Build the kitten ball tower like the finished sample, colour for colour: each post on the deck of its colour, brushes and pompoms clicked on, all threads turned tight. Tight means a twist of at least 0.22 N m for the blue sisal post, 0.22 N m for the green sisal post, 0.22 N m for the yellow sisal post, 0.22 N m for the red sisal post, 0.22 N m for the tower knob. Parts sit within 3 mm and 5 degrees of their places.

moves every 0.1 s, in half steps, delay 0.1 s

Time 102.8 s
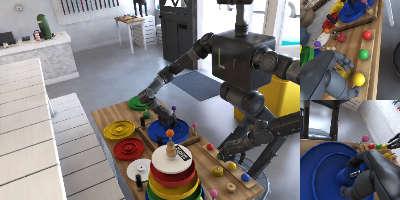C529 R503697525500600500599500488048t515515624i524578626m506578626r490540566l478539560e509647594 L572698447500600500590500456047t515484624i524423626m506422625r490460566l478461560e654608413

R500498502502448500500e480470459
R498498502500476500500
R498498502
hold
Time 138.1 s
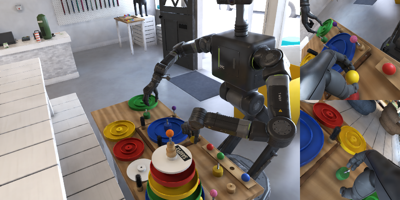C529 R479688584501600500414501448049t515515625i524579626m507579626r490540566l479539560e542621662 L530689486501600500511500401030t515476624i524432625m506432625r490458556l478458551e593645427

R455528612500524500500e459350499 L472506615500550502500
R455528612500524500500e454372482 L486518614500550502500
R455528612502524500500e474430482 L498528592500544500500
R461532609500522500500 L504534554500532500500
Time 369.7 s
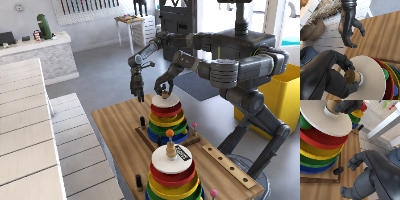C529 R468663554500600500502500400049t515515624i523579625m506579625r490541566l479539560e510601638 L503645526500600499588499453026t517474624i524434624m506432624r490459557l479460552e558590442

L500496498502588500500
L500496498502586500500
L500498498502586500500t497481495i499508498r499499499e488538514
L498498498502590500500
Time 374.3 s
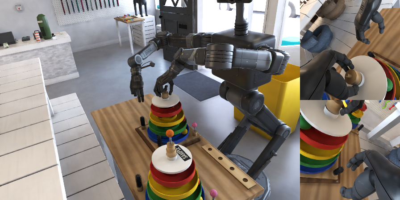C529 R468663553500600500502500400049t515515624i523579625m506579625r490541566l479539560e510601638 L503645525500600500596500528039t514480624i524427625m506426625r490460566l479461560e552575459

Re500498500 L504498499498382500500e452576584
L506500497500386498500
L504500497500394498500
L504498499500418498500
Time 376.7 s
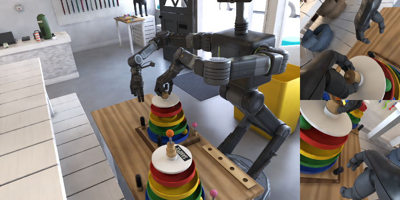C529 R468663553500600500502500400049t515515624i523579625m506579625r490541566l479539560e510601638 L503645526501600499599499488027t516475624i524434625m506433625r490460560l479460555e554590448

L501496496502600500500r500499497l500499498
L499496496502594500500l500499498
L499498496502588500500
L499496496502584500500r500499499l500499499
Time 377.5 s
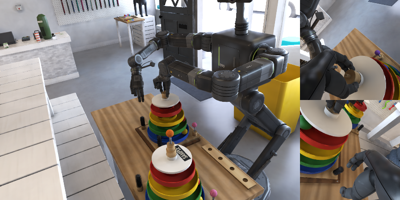C529 R468663553500600500502500400049t515515624i523579625m506579625r490541566l479539560e510601638 L503645525499600499517499401026t517475624i524434625m506432625r490458556l478458551e556601444

L498496498500610498500
L498498498500616498500e450498603
L500498500502618498500e452466615
L498496500500616500500
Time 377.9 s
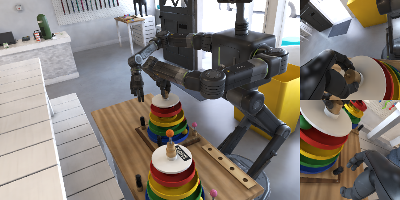C529 R468663553500600500502500400049t515515624i523579625m506579625r490541566l479539560e510601638 L503645525499600500441499419026t517474624i524434625m506432625r490458556l478458551e547602462

L500496500500606500500e469474620
L500496502500582498500
L500496502500554498500
L502496502500528500500t496485495r500499500
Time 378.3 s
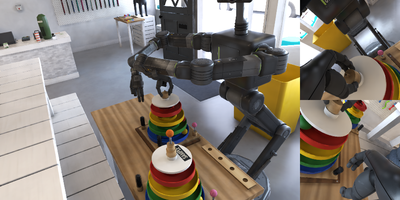C529 R468663554500600500502500400049t515515624i523579625m506579625r490541566l479539560e510601638 L503645525500600501406500466026t516474624i524433625m506431625r490458556l478458551e543598480

hold
hold
hold
L502498500500500500500
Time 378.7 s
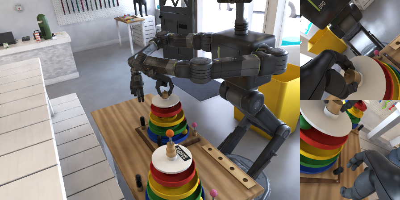C529 R468663553500600500502500400049t515515624i523579625m506579625r490541566l479539560e510601638 L503645525499600501405500470026t515473623i524433625m506431625r490457556l478458551e543598481

hold
hold
hold
L503496504500498500500t499489497i499507498m500508498
L501496506498492500500t500496499i500502499m500503499e499490506
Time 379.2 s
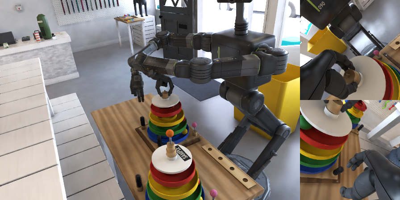C529 R468663554500600500502500400049t515515624i523579625m506579625r490541566l479539560e510601638 L503645525499600501405500470027t514474623i524433625m506431625r490457556l478458551e543598481

L501496506498478500500t500501500i500499500m500499500e502486489
L503496504500458500500i500499500m500499500
L502496502500432500500t499502500i499499500m500499500
L502496500500406500500t499502500i499499500m500498500
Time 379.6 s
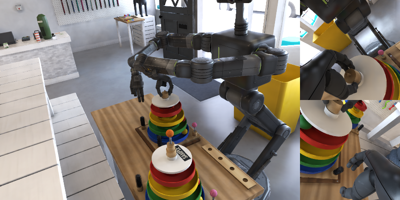C529 R468663554500600500502500400049t515515624i523579625m506579625r490541566l479539560e510601638 L503645525499600500412499452031t515475624i525430625m506429625r490457556l478458551e543597478

L504496499502390500500t500503500i499498500m500497500
L504498499502382500500t500502500m500498500e544498384
L504498499502380500500
L504496499502382500500t500501501i500498500r500501502l500500503e547462414
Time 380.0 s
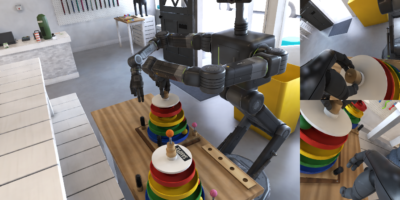C529 R468663553500600500502500400049t515515624i523579625m506579625r490541566l479539560e510601638 L502645525499600499470499405036t514478623i524428625m506426625r490457556l478458551e549598456

L504496501502392500500r500502506l501502505
L504496501502406500500t501501501r500501505l501504504e532428466
L502498502502416502500t501501500l501502504
L502498500502422502500r500500502l500500502
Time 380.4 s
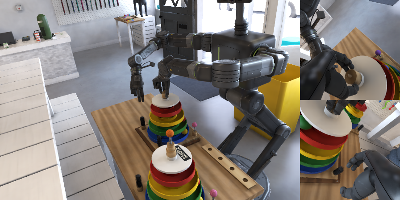C529 R468662554500600500502500400049t515515624i523579625m506579625r490541566l479539560e510601638 L503645526500600499541499409038t514479625i524426625m506426625r490459561l478461556e558588443

L502498500502430500500r500500502l501500502
L502496500500432500500r500500502l500500502e503438530
L504498499500426500500r500500502e494480521
L504500499500420500500r500500502l500500502e482522513
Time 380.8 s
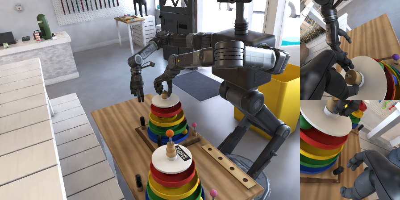C529 R468663554500600500502500400049t515515624i523579625m506579625r490541566l479539560e510601638 L503645526500600499584499445039t515480624i524426625m506426625r490459564l478461559e560572447

L500498500500414500500l501500501e471538521
L500498500500402500500r500501501
L500496500500388500500r500501501
L500494502500380502500
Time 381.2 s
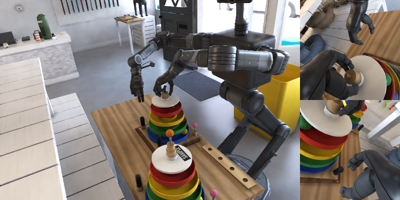C529 R468663553500600500502500400049t515515624i523579625m506579625r490541566l479539560e510601638 L503645525501600500600499509039t515480624i524426625m506426625r490459566l479461560e554576455

L502496502498380502500e451546590
L504500499498384500500e454576584
L504502497500392498500
L504500497500414498500
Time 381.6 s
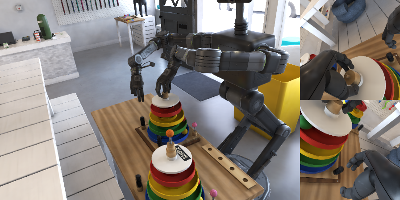C529 R468663554500600500502500400049t515515624i523579625m506579625r490541566l479539560e510601638 L502645526500600500562500578039t515480624i524426625m506426625r490460566l479461560e545586472

L506498499500440498500
L506498499500468498500
L504498499500486500500
hold
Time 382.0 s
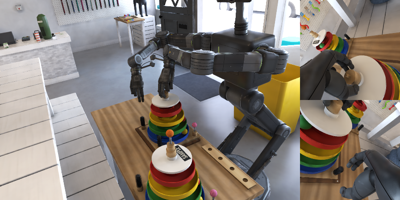C529 R468663554500600500502500400049t515515624i523579625m506579625r490541566l479539560e510601638 L503645526501600500538500593039t515480624i524426625m506426625r490460566l479461560e544588477

hold
L502498500500504500500t500498500i500503500m500502500
Lt500495500i500505500m500505500
L502498498500504500500i500505500m500505500
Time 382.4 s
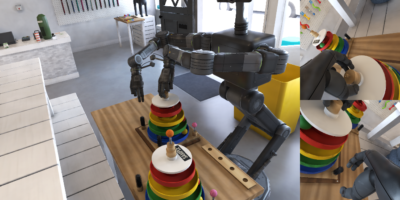C529 R468663553500600500502500400049t515515624i523579625m506579625r490541566l479539560e510601638 L503645526500600500538500592034t515478624i524429625m506428625r490460566l479461560e544588478

L504498497500508500500t500496500i500505500m500505500
L504498497500522500500t500501500i500505500m499500500
L504498499500538500500i500505500m500499500
L504498499500564500500t500494499i499502499m500503499e512480455
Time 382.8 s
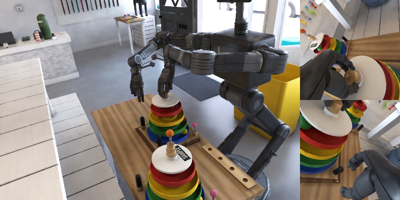C529 R468663554500600500502500400049t515515624i523579625m506579625r490541566l479539560e510601638 L503645526500600500551500586031t516478625i524433626m506430626r490460566l479461560e545588475

L504498499500590500500t500485497i499505498m500507498r500500498l500500498e518496430
L504498497500606500500t501479494i498509497m500510496r500500497
L504498497502612500500t501479494i499510497r500500497l501500497
L503498495502616500500m500510497r500500497
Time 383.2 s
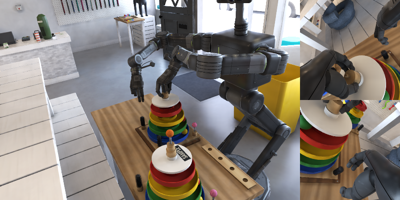C529 R468663554500600500502500400049t515515624i523579625m506579625r490541566l479539560e510601638 L503645526501600499594499533028t516475624i524433625m506432625r490460563l479461557e550587458

L503498495502614500500r500500497l501499498
L503498495500608502500t499480494r500500497l500500498
L502498498500602502500r500500497l500500498
L502498498502596500500e525518461
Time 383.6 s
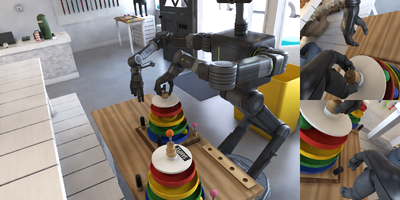C529 R468663553500600500502500400049t515515624i523579625m506579625r490541566l479539560e510601638 L503645526500600499591499458028t517475624i525433625m506432625r490460560l479460554e557592443

L501496496502590500500r500499497l500499498
L499498496502586500500
L499498496502586500500
L499498496502588500500r500499499l500499498e485536519
